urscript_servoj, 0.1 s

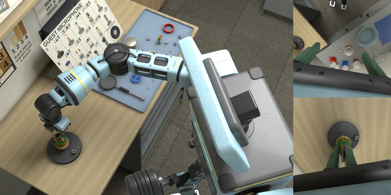R joints 95 36 -90 66 88 -87 -16, 578 -295 157, 0 -1 -100, -72 70 0, 17. L joints 120 33 -68 107 -61 115 -96, 337 144 453, 0 0 -100, 0 100 0, 110. Torso joints 510. Base. Camera 388 359 1464, -12 -48 -87, -97 24 1
servoj([1.6656, 0.6209, -1.5655, 1.1457, 1.5285, -1.5236, -0.2755]) # right
rq_move(216) # right
servoj([2.0974, 0.5805, -1.1802, 1.8649, -1.0620, 2.0102, -1.6784]) # left
rq_move(0) # left
set_torso([0.510])
set_base([0.000, 0.000, 0.0000])

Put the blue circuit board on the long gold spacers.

servoj([1.7358, 0.6234, -1.5288, 1.1538, 1.5492, -1.6164, -0.2715]) # right
